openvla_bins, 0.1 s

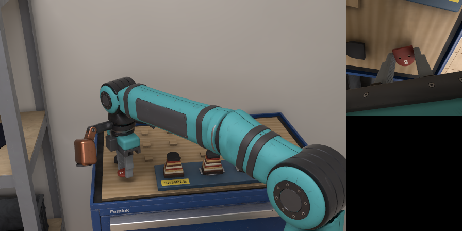R -133 150 1203, 1 90 44, 52 37 -77, 36. Base. Camera 705, -1 -90 -44

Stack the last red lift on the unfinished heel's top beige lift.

141 118 124 128 143 136 61 128 128 128
